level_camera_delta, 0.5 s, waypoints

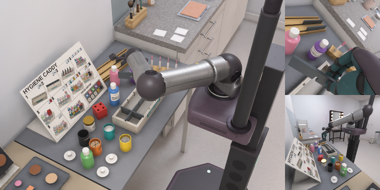R -37 1166 1304, 0 100 3, 16 -3 99, 1, tips 15 39 124, 24 56 125, 6 55 125, -10 43 56, -22 42 51. Base. Camera 1357, 0 71 71, 100 0 0

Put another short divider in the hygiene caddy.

R531571418501538499499t501514495i498493497m500494497r500500500l501500500 B500500500
